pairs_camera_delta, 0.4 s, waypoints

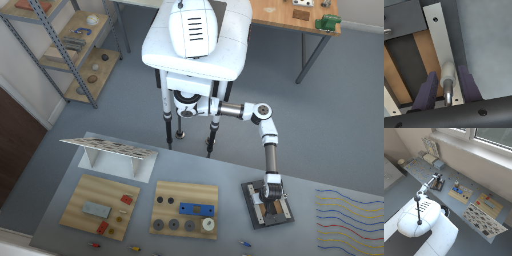R 336 377 1179, -4 49 87, -98 14 -12, 34. Base. Camera 1284, 3 -49 -87

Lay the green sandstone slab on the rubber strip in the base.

position x=-13 y=-45 z=-82 rotation rx=-0.1 ry=-0.7 rz=-1.4 | base forward=+0 left=+0 turn_left=+0.0
